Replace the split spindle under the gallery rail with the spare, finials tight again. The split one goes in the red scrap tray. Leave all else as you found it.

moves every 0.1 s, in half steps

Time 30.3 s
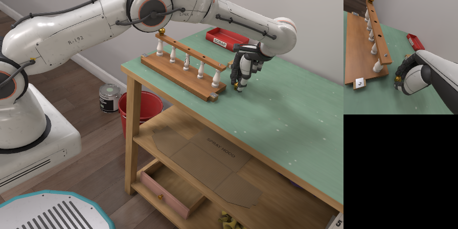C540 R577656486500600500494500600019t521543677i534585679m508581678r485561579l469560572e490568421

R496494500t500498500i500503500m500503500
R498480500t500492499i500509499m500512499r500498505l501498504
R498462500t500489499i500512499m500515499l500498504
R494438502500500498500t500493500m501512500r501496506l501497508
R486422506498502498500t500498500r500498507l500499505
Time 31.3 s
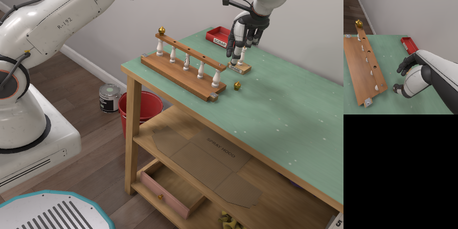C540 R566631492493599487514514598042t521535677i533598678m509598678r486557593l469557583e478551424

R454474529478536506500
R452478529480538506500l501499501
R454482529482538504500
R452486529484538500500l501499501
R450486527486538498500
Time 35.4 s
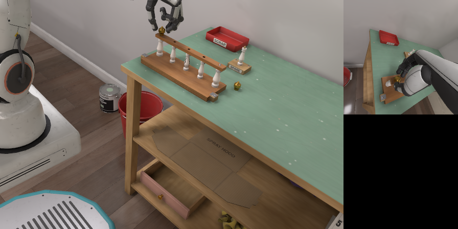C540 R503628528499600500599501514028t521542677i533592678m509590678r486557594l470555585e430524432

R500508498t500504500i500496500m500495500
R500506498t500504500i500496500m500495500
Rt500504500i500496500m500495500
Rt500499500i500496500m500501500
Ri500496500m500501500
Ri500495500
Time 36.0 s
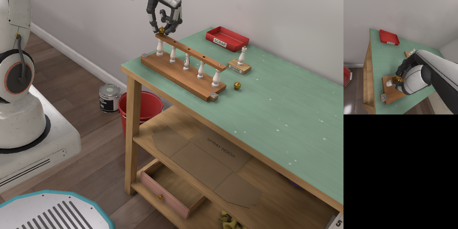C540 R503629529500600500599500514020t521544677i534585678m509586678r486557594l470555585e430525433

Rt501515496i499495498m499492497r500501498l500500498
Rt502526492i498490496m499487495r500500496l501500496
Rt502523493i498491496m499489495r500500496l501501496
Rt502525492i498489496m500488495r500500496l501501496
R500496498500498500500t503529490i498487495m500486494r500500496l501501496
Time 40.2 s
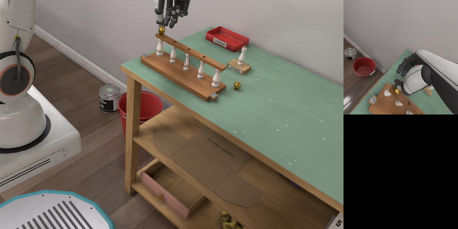C540 R506629538500600500552500585024t526550674i534595678m509595678r486557594l470556584e437525429

R486500480t500491502
R494500476t497490502
R504498476t494490502
R512498478t492491502
R520498482t489492502
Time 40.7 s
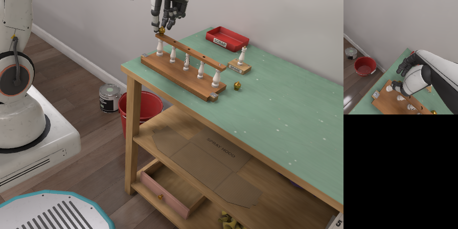C540 R504629533500600500553500585036t531537677i534595678m509595678r486557594l470555584e435523426

R526498488t487496500
R526498498t487503499
R524498508t490508498
R514498518t496511498
R504498522t501511498
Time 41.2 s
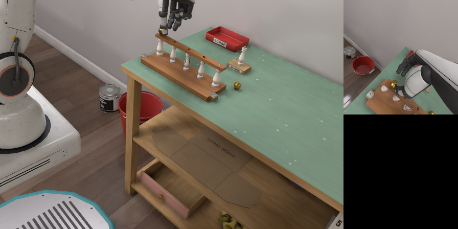C540 R510629533500600500552500585043t513531677i534595678m509595678r486557594l470555584e438525428

R494496522t505511499
R488496520t509511499
R480496514t512509500
R472500506t515504501
R470502496t515496502
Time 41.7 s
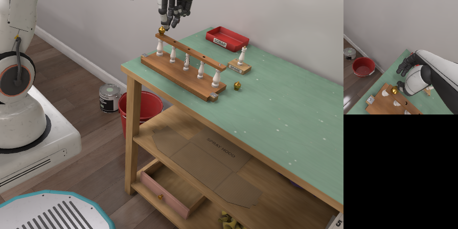C540 R508628538501600500552500586023t516551674i534595678m509595678r486557594l470555584e438525429

R474504486t512490503
R482504478t507486503
R492502476t501485503
R504500476t496486502
R512498478t494491501
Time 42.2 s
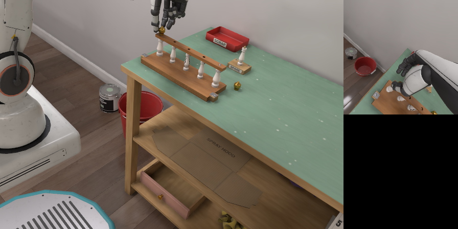C540 R504629534500600500553500585037t531537677i534595678m509595678r486557594l470555584e435523426

R518498484t492495501
R522498492t491500500
R524496502t492504499
R522496508t492509499
R514496516t495513498
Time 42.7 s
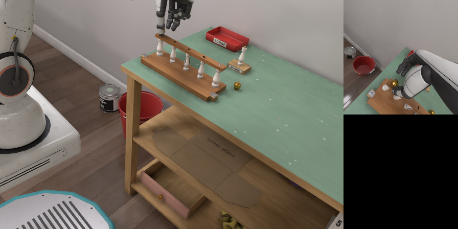C540 R509629532500600500552500585048t519525678i534595678m509595678r486557594l470555584e437524427

R506496522t499515498
R496496524t504516498
R490496522t509515498
R488498514t513513499
Rt515507500
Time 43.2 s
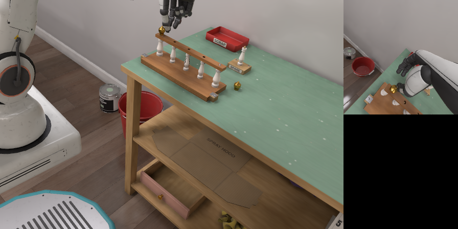C540 R510629537500600500552500586028t514546674i534595678m509595678r486557594l470555584e439526429

R492500500t513499501
Rt510494502
Rt506491503
Rt503489503
Rt501487503
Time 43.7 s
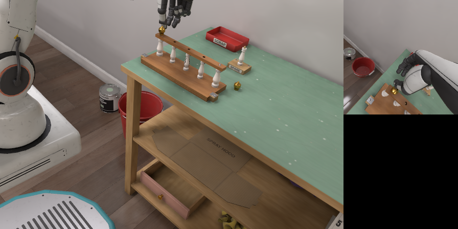C540 R509628538500600500552500585025t527548675i534595678m509595678r486557594l470555584e438526430

R496502496t499485503
Rt498484503
Rt497482503
R494502494t496481503
R486504494t496479502
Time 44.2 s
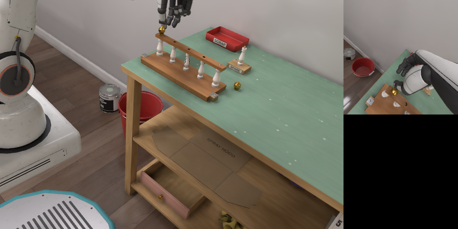C540 R509628538500600500552499585027t525546675i534595678m509595678r486557594l470555584e438526430

R478504492t496478502
R476504488t496476503
R478504480t494475503
R486504472t491476502
R498502472t490486500
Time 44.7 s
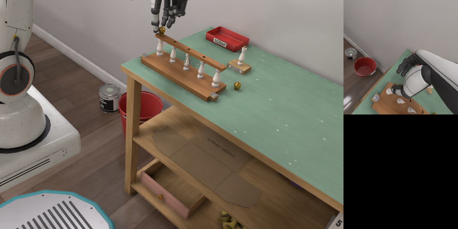C540 R504629536500600500553500585050t522524678i534595678m509595678r486557594l470555584e435524427

R506498478t494498500
R508498482t501513500
R514498486t504516499
R520498492t504514499
R522496502t502511498
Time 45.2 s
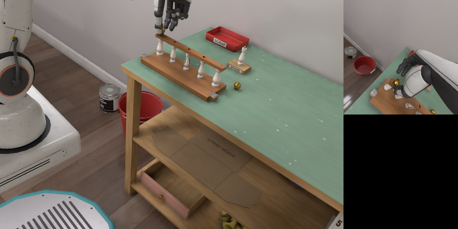C540 R507629532500600500553500585046t521528678i534595678m509595678r486557594l470555584e436523426

R520496510t500513498
R512496518t501516498
R506496524t503518498
R496496526t507519497
R486496524t511517497
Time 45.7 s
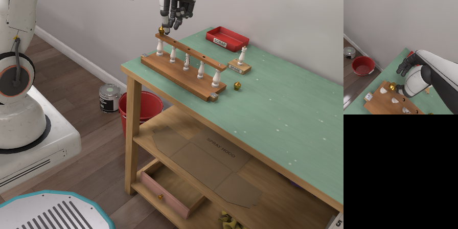C540 R511629535500600500552500585034t513539676i534595678m509595678r486557594l470555584e439526429

R474498516t513510499
R472500506t511500501
R476500494t506494502
R480500486t502492502
R486500480t500490502
